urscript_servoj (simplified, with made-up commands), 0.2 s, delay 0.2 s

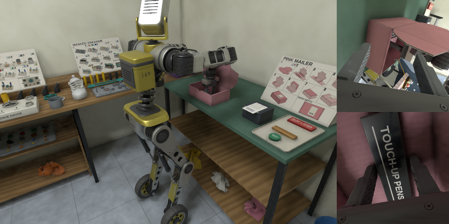R joints 87 3 -117 70 96 -64 -19, 473 11 17, 2 -1 -100, 100 -8 2, 50. L joints 75 36 -81 30 142 -94 -13, 557 252 152, -8 -87 -50, -2 -50 87, 64. Torso joints 419. Base. Camera -533 -935 642, 49 72 -48, 81 -59 -6
right: servoj([1.5237, 0.0471, -2.0343, 1.2224, 1.6731, -1.1168, -0.3233])
right: rq_move(140)
left: servoj([1.3059, 0.6307, -1.4062, 0.5297, 2.4813, -1.6473, -0.2326])
left: rq_move(106)
set_torso([0.419])
set_base([0.000, 0.000, 0.0000])

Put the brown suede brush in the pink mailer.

right: servoj([1.6897, 0.1380, -1.9748, 1.3886, 1.7498, -1.2149, -0.2923])
left: servoj([1.3072, 0.6295, -1.4066, 0.5286, 2.4809, -1.6478, -0.2314])
set_base([0.000, 0.000, -0.0005])
